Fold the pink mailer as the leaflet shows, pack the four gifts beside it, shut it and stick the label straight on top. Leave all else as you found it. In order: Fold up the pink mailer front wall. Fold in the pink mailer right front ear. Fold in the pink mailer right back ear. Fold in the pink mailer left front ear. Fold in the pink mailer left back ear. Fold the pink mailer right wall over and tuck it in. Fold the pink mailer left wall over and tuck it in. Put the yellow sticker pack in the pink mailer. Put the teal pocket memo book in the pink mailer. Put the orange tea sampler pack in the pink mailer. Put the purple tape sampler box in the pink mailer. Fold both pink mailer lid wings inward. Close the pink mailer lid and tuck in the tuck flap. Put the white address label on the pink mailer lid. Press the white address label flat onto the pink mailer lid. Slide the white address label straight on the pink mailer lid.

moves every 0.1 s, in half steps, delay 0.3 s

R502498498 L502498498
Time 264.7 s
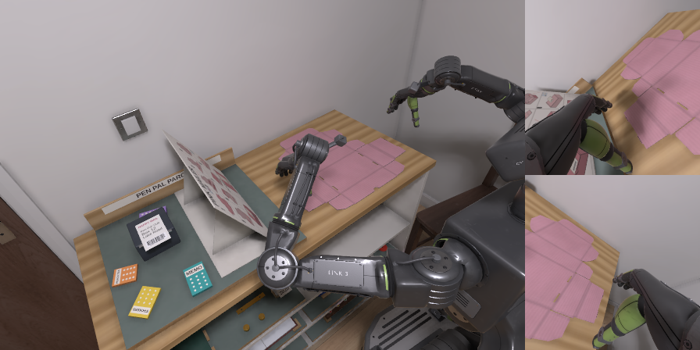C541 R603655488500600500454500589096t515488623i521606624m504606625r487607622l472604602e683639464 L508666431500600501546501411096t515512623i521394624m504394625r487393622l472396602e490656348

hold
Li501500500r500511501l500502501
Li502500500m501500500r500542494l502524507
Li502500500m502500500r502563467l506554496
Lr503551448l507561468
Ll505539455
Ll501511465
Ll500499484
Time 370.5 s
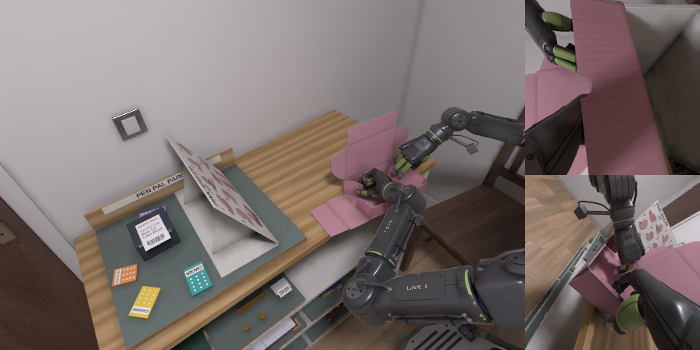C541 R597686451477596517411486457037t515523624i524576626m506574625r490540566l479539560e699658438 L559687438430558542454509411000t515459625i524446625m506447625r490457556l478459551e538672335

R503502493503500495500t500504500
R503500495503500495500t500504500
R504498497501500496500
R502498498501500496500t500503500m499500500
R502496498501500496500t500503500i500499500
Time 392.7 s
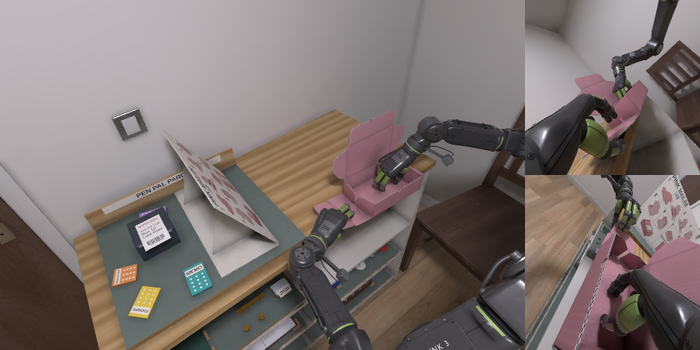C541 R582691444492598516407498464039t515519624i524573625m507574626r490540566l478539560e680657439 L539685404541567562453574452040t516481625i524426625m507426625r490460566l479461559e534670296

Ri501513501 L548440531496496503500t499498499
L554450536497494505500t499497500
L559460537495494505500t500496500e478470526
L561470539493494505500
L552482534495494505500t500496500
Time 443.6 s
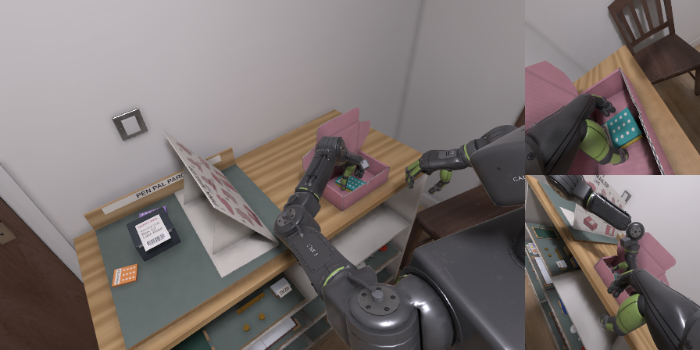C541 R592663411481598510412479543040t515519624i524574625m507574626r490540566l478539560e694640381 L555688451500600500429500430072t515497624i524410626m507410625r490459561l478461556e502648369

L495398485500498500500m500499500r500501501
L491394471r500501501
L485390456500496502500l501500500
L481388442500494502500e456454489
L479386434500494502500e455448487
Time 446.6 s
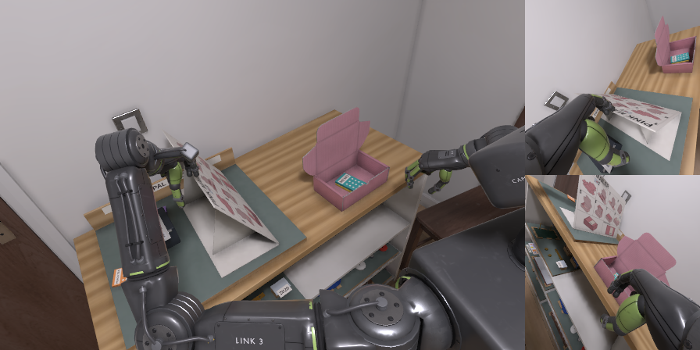C541 R591663411481598510412479543040t515519624i524574625m507574626r490540566l478539560e694640380 L439616379503600505492505400080t515501624i524406626m507406625r490460566l479461560e449621302

L397546464496476503500
L405562463497472505500
L408574460495468505500
L419574462494468503500
L452546477496478503500
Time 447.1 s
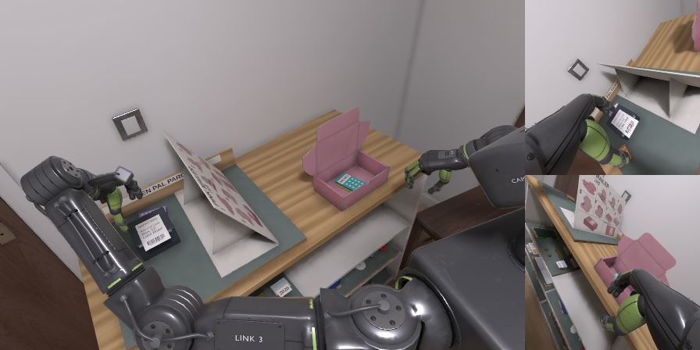C541 R591663411481598510412479543040t515519624i524574625m507574626r490540566l478539560e694640380 L406623370502600503510503401080t515501624i524406626m507406625r490460566l479461560e449619304

L485514492
hold
hold
hold
hold
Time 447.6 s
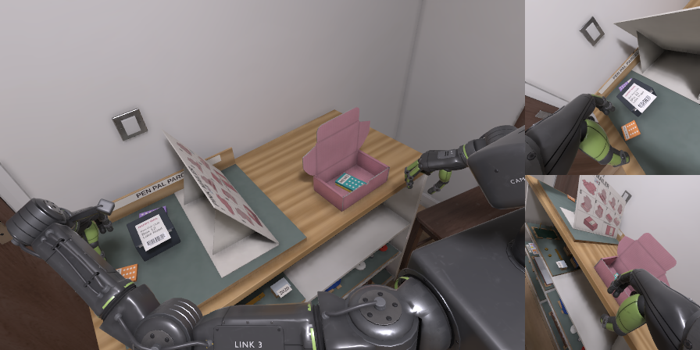C541 R591663411481598510412479543040t515519624i524574625m507574626r490540566l478539560e694640380 L389638362501600500531500405080t515501624i524406626m507406625r490460566l479461560e449622301

L504496501
L507496503
hold
hold
hold
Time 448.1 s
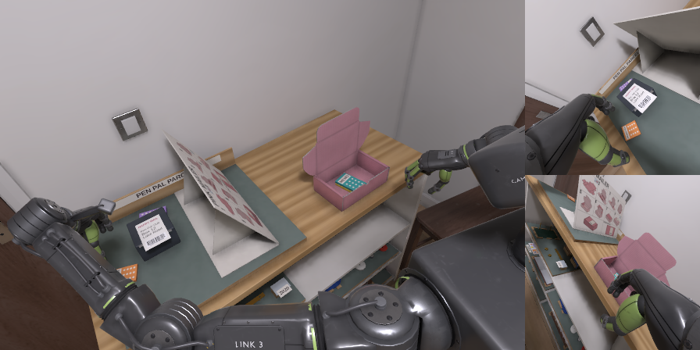C541 R591663411481598510412479543040t515519624i524574625m507574626r490540566l478539560e694640381 L389638363500600500531500405080t515501624i524406626m507406625r490460566l479461560e449622301

L504496499
B500508496
B499521488
B498534480
B498541476
B498540477
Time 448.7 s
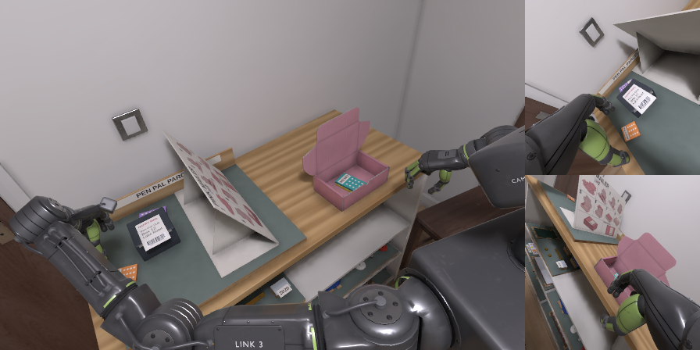C541 R591663411481598510412479543040t515519624i524574625m507574626r490540566l478539560e693640380 L390637364500600500531500405080t515501624i524406626m507406625r490460566l479461560e448622301

B498531482
B499515491
hold
hold
hold
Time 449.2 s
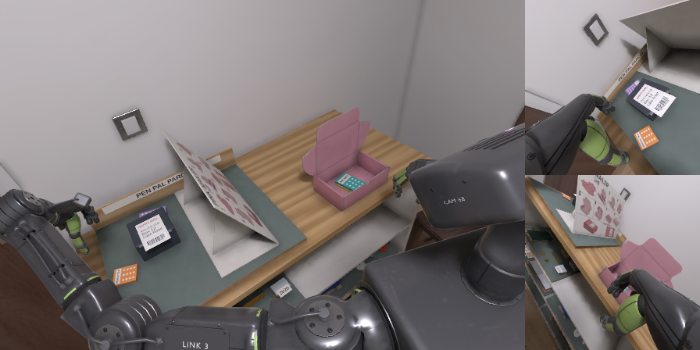C541 R579663402483598512416479550040t515519624i524574625m507574626r490540566l478539560e680640364 L374639371501600500523500403080t515501624i524406626m507406625r490460566l479461560e430622304

hold
hold
hold
hold
hold
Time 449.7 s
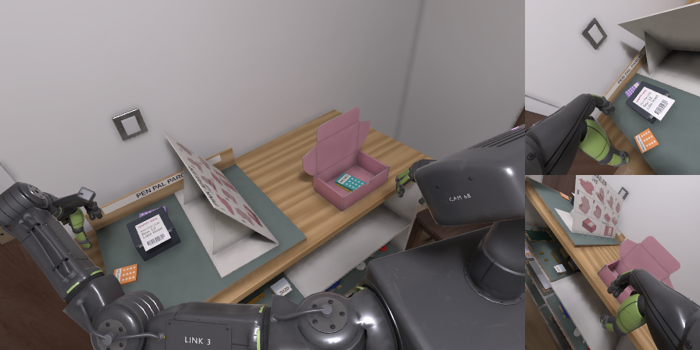C541 R582663403482598511416479550040t515519624i524574625m507574626r490540566l478539560e680640363 L377637372499600500523500403080t515501624i524406626m507406625r490460566l479461560e430622305

hold
L500542498
L495588497
L493604495
L493602497
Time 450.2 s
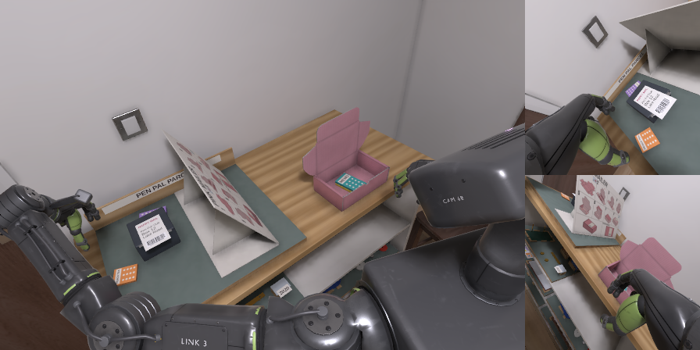C541 R581663403482598511416479550040t515519624i524574625m507574626r490540566l478539560e680640363 L376637372500600500523500403080t515501624i524406626m507406625r490460566l479461560e429622305

L495602497500500502500
L498594498
L498556498
L500516498
hold
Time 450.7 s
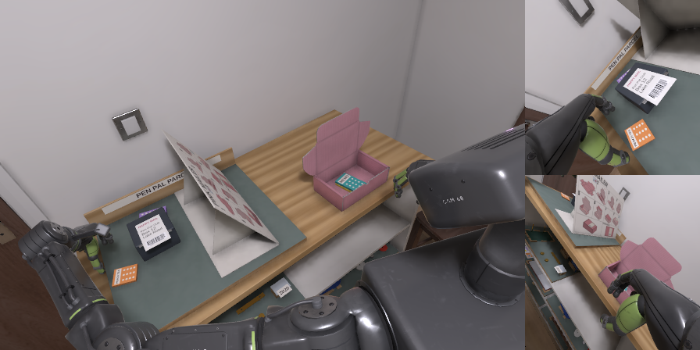C541 R580663403482598511416479550040t515519624i524574625m507574626r490540566l478539560e680640363 L374665372500600500523500403080t515501624i524406626m507406625r490460566l479461560e429630296

hold
hold
L513528504500506500500t500499500
L521558507500512500500t500492501i499504500m500504500r500500499l500500499
L517564505500510500500t500499500i499500500m500501500r499500500l500500499
